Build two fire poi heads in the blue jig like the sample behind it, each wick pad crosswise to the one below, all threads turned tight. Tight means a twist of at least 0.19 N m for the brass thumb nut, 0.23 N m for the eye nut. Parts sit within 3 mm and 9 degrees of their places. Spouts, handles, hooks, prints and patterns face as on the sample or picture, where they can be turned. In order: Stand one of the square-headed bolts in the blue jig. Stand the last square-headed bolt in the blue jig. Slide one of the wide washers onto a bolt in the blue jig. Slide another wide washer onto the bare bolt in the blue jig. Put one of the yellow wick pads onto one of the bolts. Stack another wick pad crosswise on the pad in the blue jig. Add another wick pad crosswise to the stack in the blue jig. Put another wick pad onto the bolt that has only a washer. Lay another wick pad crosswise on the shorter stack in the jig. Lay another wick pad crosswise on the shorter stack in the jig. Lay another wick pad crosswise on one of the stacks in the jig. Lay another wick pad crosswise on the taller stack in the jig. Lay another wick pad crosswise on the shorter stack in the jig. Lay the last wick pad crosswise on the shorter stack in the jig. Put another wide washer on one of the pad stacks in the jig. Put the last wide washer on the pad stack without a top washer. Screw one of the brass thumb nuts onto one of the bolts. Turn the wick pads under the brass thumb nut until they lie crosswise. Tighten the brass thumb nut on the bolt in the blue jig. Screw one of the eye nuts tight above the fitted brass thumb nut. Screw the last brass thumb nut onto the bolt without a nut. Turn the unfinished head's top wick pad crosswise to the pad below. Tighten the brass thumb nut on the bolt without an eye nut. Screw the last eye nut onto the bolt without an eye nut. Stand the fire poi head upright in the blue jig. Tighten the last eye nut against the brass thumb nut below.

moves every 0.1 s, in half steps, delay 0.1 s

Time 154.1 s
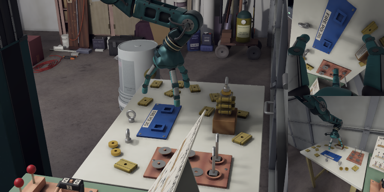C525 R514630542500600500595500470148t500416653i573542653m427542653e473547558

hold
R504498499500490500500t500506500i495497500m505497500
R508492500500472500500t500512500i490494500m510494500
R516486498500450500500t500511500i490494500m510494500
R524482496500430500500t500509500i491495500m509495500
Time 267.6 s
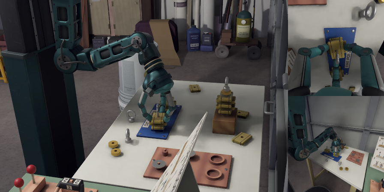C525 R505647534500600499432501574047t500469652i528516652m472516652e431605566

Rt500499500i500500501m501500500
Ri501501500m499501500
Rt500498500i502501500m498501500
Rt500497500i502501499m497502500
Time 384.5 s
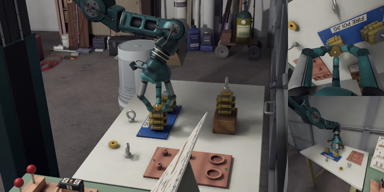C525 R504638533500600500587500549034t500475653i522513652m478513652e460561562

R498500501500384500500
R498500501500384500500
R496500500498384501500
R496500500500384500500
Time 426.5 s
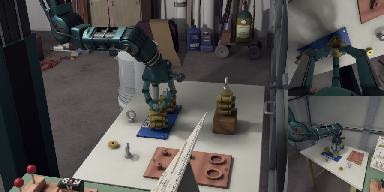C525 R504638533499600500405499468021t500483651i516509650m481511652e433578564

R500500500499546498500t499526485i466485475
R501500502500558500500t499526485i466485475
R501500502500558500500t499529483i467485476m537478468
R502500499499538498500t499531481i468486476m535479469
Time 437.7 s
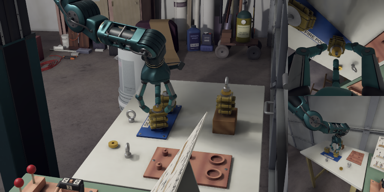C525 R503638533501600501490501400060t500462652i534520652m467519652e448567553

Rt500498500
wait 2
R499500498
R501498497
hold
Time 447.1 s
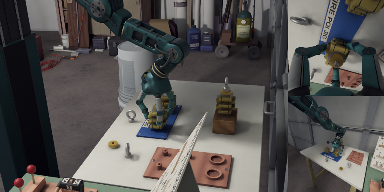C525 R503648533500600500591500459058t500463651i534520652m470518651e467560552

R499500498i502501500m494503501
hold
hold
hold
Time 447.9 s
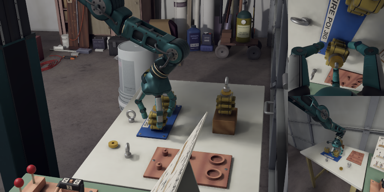C525 R503647533500600500591500458074t500455652i539522652m461523652e468557551

R498456501e500456500
R498464501e502462499
R498478501e504480498
Re502496499
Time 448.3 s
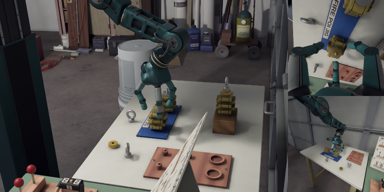C525 R503639533500600500591500458073t500455652i539522652m461523652e468549551

R502500499e502502499
Re502502499
hold
hold
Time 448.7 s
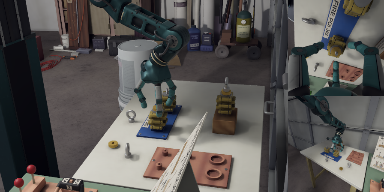C525 R503638533500600500591500458073t500455652i539522652m461523652e468548551

R500496500t500506500i495497500m505497500
R500492500t500512500i490494500m510494500
R498492501t500512500i490494500m510494500
Rt500512500i490494500m510494500
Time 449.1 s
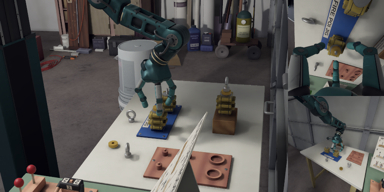C525 R503637533500600500591500458063t500461652i535520652m465520652e466550552

R500498500t500502499i497498499m503498499
Rt500510497i488493496m512493496
Rt500504500i497498500m503498500
Rt500502501m502499501
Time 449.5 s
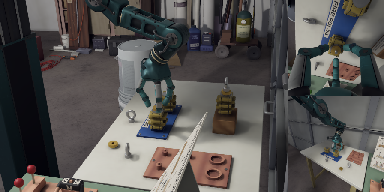C525 R503637533500600500591500458042t500471651i525515651m475515651e465552553

Rt500502500i497498500m503498500
Rt500512495i484491493m516491493
Rt500503499i497498499m503498499
Rt500496502i505503502m495503502
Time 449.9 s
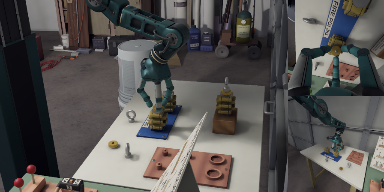C525 R503637533500600500591500458026t500478650i518510650m482510650e465552553

Rt500491504i509505504m491505504
Rt500495502
Rt500499500i502501501m499501501
R498500501500498500500t500501500i499500500
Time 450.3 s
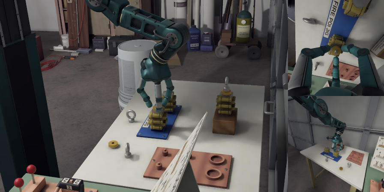C525 R503637533500600500591500458036t500473653i523513652m477513652e465552553

R501502502
R501506502498492501500
R503508501500486500500
R500506500500488500500
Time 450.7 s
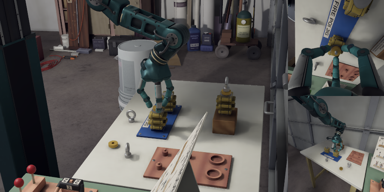C525 R503637533500600500592500461035t500474653i522513652m478513653e466551553

R502500499500496500500
hold
R500498500
hold
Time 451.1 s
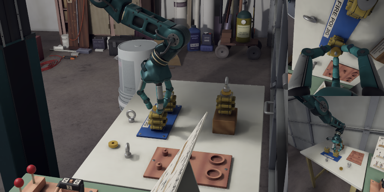C525 R503638533500600500594500465035t500474653i522513652m478513653e468548552

hold
Rt500504500i497499500m503498500
Rt500505500i496498500m504497500
Rt500505500i496498500m504497500
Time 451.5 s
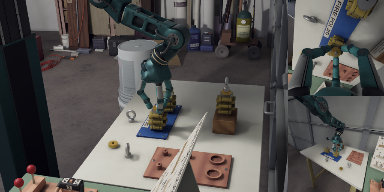C525 R503638533500600500594500465032t500476653i521512652m479512653e468549553

Rt500505500i496498500m505497500
Rt500501500i496498500m501500500
Rt500503499i497498499m503498499
Rt500507497i492496496m509495496
Rt500511495i489493494m513492493
Rt500509496i491495495m511494494
Rm510494495
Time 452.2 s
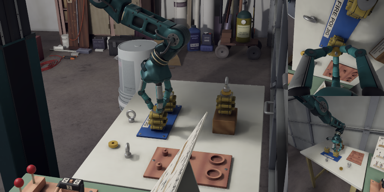C525 R503638533500600500594500465024t500480652i518510652m482510652e467549553

hold
Rt500507497
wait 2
R498500501500522500500t500510496i488493494m512493494
R498500501500546500500t500517491i480488488m521488487
R498500501500566500500t500523487i473484482m528484481
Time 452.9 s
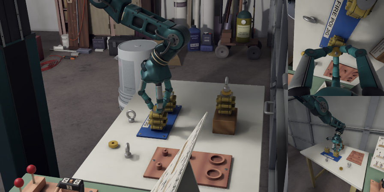C525 R503638533500600500590500455024t500480652i517510652m482510652e467549551

R500500500500576500500
R500498500500572500500
R498498501500556500500t500523488i472484481m530483479
R498498501502532499500t500525485i469482477m533481475
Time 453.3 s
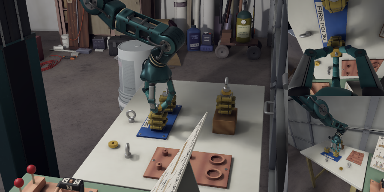C525 R503638533500600500561500421022t500482651i516509651m482510652e462554550

Rt500528483i466481473m536479471
R500500500500502500500t500529482i465480472m538478469
hold
hold
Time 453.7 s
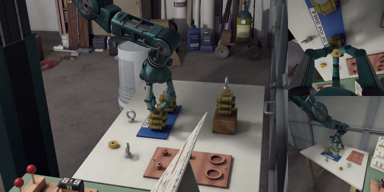C525 R503638533500600500549500413021t500482651i516509651m482510652e459557550

R500498500500524500500t500526484i468482476m535480473
R500498500500546500500t500521489i475486483m529483481
R500498500500556500500t500522488i473485482m531482479
R500498500500554500500t500525486i470484478m534480474
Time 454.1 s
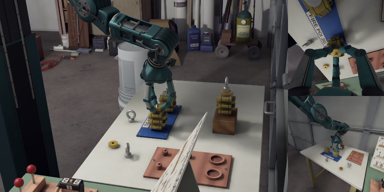C525 R503638533499600500530500405021t500482651i516509651m482510652e455561551

R500500500500534500500t500527483i467482474m537478469
R500500500502514499500t500529482i466481472m539477467
Ri466482473
Ri466482473m538478468
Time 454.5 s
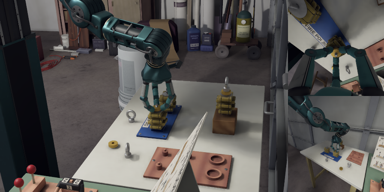C525 R503638533499600500510500400021t500483651i515509651m482511652e452563551

R500500500500504500500i466482473
R500500500500524500500i466482473
R500500500499544498500i466482473
R500500500499556498500i466482473
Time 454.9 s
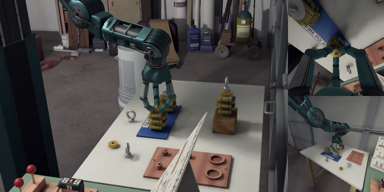C525 R503638533499600500503500400021t500483651i515509651m482511652e451564552

R498498501500554500500t500528483i466483474
R499498503500534500500i466483474
R501500502500514500500i466483474
Ri466483474
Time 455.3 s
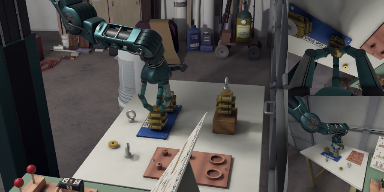C525 R503638533500600500470500405021t500483651i515509651m481511652e445569554

Ri466484474
R500500500499504498500t499527483i466484474
R500500500499524498500t499527483i466484474m539477467
R500500500500546500500t499527483i466484474
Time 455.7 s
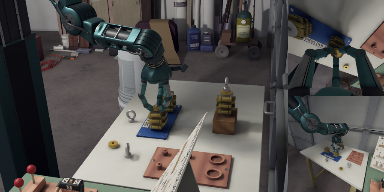C525 R503638533500600500468500405021t500483651i515508651m481511652e445570555

R500500500500556500500t499527483i466484474
R500500500500556500500t499527483i466484474m539477467
R500498500502536499500t499527483i466485474m539477467
Rt499527483i466485474m539477467
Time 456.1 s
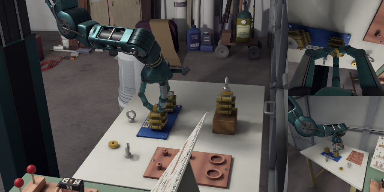C525 R504638533499600500437500422021t500483651i515508651m481511652e440574558

R500500500499504498500t499527484i466485475m539477467
Rt499527484i466485475m539477467
Rt499527484i466485475m539477467
R500498500t499527483i467486475m539477466
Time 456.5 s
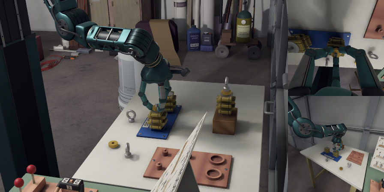C525 R503638533500600500433500426021t500483651i514508651m481511652e438574559

R500498500500510500500t499527483i467486475m539477466
R502498499500530500500t499527483i467486475m539476466
R500500500500548500500t499527484i467486476m539476466
R500500500500558500500t499527484i467486476m539476466
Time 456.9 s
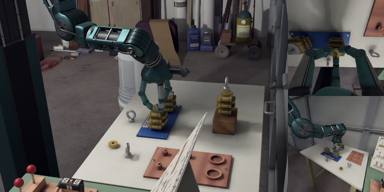C525 R504638533500600500426500433021t500483651i514508650m481511652e437575560

R500500500500550500500t499526484i467486476m540476466
R501500502500530500500t499526484i467487476
Rt499527484i467487477
Rt499527484i468487477m541476465
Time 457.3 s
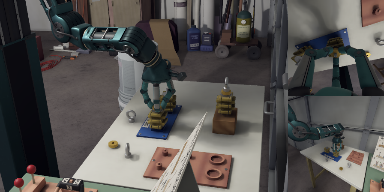C525 R504638533500600501409500458021t500483651i514508650m480512653e434578563

Rt499527484i468488477m541476465
Rt499524486i472487480m538477469
R498500501t499511495i485495493m519488490
R496500500t500499500i500500501m500500501
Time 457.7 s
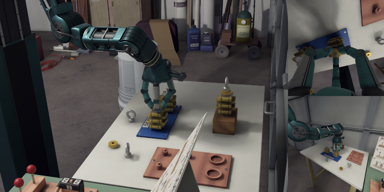C525 R504638533500600500409500459021t500483651i514508650m480512653e434578563

Ri501500500m499500500
Rt500499500i501501500m499500500
R498500501500498500500t500499499i501501499m499500499
Rt500497499i503502499m498501499
